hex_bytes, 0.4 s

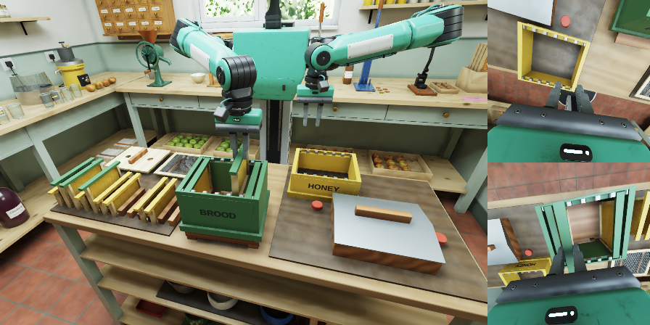R -21 323 569, 0 100 0, -98 0 20, 17. L 219 326 779, 0 100 0, -98 0 20, 30. Camera 587, -2 52 85, 100 4 0

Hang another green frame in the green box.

7F5802ACB800800800FFF800800800800800800BA7
